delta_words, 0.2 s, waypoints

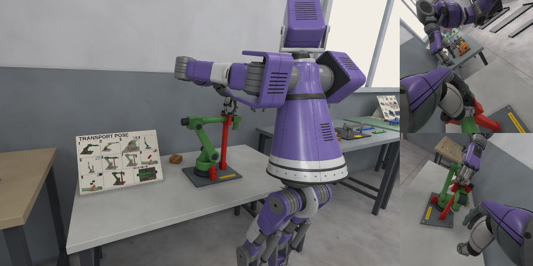R 385 220 1301, 4 100 1, -100 4 -1, 41, tips 15 19 124, 24 75 125, 6 75 126, -10 40 66. L 184 223 1190, 0 100 0, -89 0 -45, 25, tips 15 -27 124, 24 -66 125, 6 -67 125, -10 -43 56. Base. Camera 614, 1 29 96, 100 -4 0

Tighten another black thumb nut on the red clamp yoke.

R right 0 open 1t500500500m500500500r500500499 L right 1 near 1 ccw 19 open 6t500502500i500497500m500498500r500500500 B500500500
